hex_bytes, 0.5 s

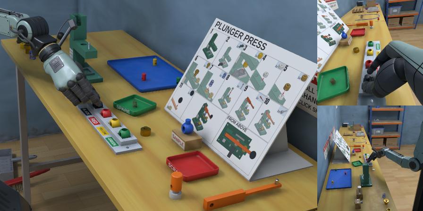R -145 577 1333, 63 77 14, 22 0 -98, 12, tips 19 34 149, 21 77 150, 8 52 86, -13 49 77. Camera 623, 2 40 91, 100 -6 0

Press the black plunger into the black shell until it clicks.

8AE7BB730800800800E9B80681680080080080080A7FA813800800800
